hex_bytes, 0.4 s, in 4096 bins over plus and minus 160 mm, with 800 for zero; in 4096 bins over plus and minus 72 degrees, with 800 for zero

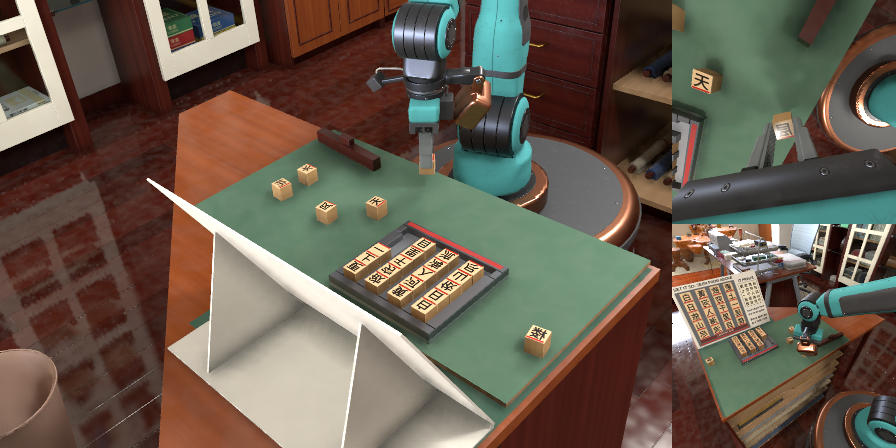R 96 651 1095, 0 100 0, 16 0 99, 25. Camera 1430, -6 58 81, 100 9 0

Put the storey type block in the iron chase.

8B94BE7268037FE623FFF
